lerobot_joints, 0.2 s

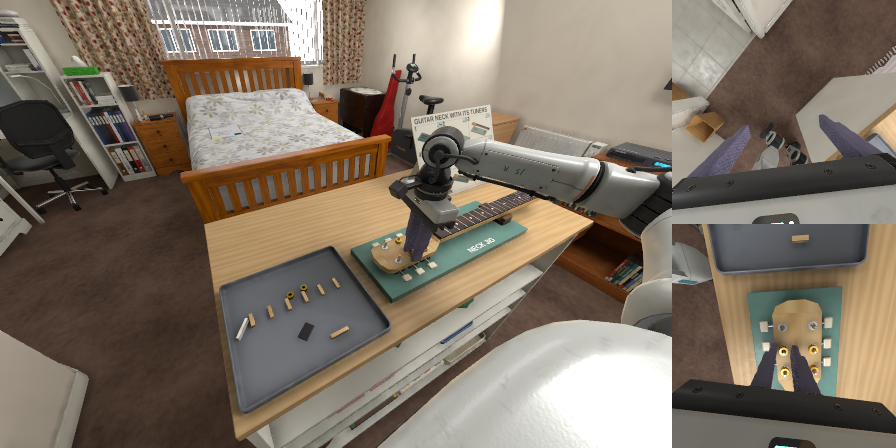R joints 69 82 -66 111 -92 94 -46, 384 -425 63, 0 0 -100, 96 -29 0, 25. L joints 121 59 -104 100 -72 100 -92, 439 322 202, 0 0 -100, 74 -68 0, 128. Torso joints 371. Base. Camera 142 -46 472, 66 -42 -62, -54 -84 0
{"right_j1.pos": 68.9, "right_j2.pos": 82.3, "right_j3.pos": -65.9, "right_j4.pos": 110.6, "right_j5.pos": -91.6, "right_j6.pos": 93.8, "right_j7.pos": -45.7, "right_grip.pos": 19, "left_j1.pos": 121.0, "left_j2.pos": 59.1, "left_j3.pos": -104.0, "left_j4.pos": 99.6, "left_j5.pos": -72.1, "left_j6.pos": 100.2, "left_j7.pos": -92.3, "left_grip.pos": 100, "t1.pos": 370.9, "forward.pos": 0.0, "left.pos": 0.0, "turn_left.pos": 0.0}

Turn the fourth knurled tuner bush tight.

{"right_j1.pos": 68.1, "right_j2.pos": 82.3, "right_j3.pos": -64.9, "right_j4.pos": 110.5, "right_j5.pos": -91.6, "right_j6.pos": 93.9, "right_j7.pos": -75.3, "right_grip.pos": 19, "left_j1.pos": 121.0, "left_j2.pos": 59.1, "left_j3.pos": -104.0, "left_j4.pos": 99.6, "left_j5.pos": -72.2, "left_j6.pos": 100.2, "left_j7.pos": -92.3, "left_grip.pos": 100, "t1.pos": 370.9, "forward.pos": 0.0, "left.pos": 0.0, "turn_left.pos": 0.0}
